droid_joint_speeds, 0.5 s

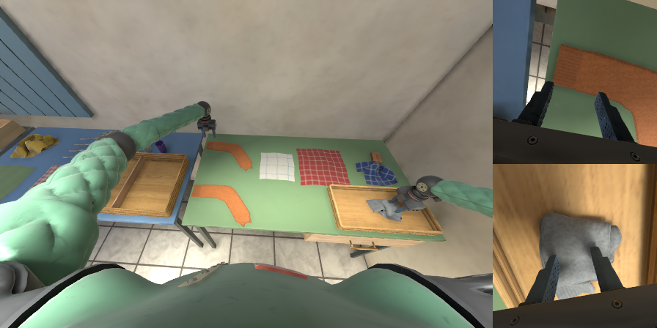R joints -8 85 -32 93 81 -50 98, 483 -773 859, 0 0 -100, -100 0 0, 42. L joints 64 27 -80 55 71 -75 26, 970 246 902, 0 0 -100, -5 -100 0, 56. Torso joints 916. Base. Head 0 52. Camera 139 -6 1668, 61 0 -79, 0 -100 0

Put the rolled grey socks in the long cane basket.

[0.01, 0.08, 0.01, 0.17, -0.03, -0.03, 0.16, 0.62, 0.00, 0.00, 0.00, 0.00, 0.00, 0.00, 0.00, 0.49, 0.000, 0.000, 0.000, 0.000, 0.00, 0.00]
